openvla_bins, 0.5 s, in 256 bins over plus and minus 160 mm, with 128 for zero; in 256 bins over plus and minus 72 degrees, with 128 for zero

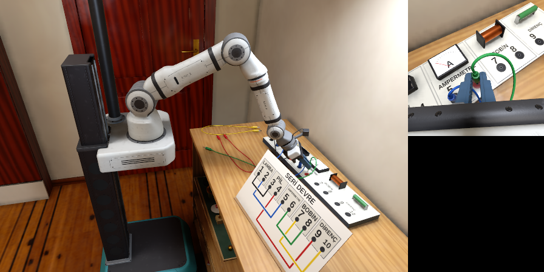R 449 123 1209, 68 68 27, -18 52 -84, 12. Base. Camera 817, 2 -85 -53

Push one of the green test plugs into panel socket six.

129 138 134 128 128 128 0 128 128 128
